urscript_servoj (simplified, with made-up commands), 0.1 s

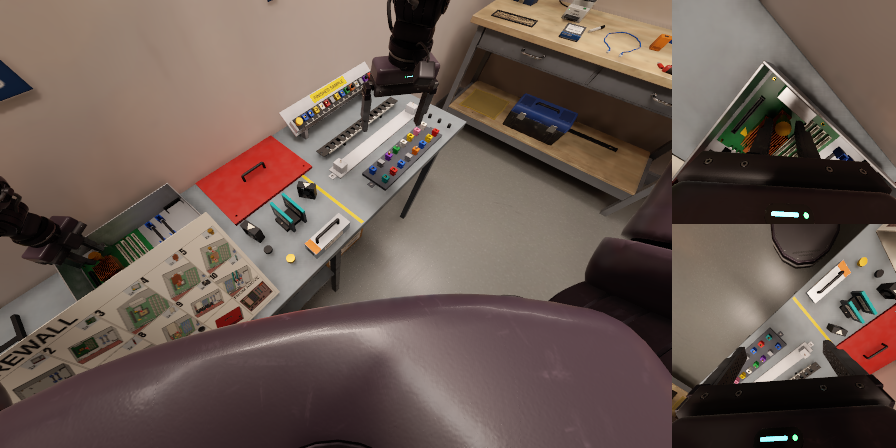R joints 135 28 -132 89 -73 39 142, 536 -203 339, 0 0 -100, 0 100 0, 110. L joints 89 61 -125 47 -62 23 -20, 468 617 66, 0 0 -100, 98 -21 0, 31. Torso joints 816. Base. Camera 122 -9 669, 48 -8 -87, -17 -99 0
right: servoj([2.3483, 0.4839, -2.3020, 1.5498, -1.2828, 0.6746, 2.4816])
right: rq_move(0)
left: servoj([1.5531, 1.0711, -2.1770, 0.8246, -1.0749, 0.3978, -0.3520])
left: rq_move(184)
set_torso([0.816])
set_base([0.000, 0.000, 0.0000])

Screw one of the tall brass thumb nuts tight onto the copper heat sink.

right: servoj([2.3490, 0.4844, -2.3014, 1.5513, -1.2830, 0.6742, 2.4825])
left: servoj([1.5269, 1.0739, -2.1237, 0.8074, -1.1006, 0.3785, -0.1964])
set_base([0.000, 0.000, 0.0005])
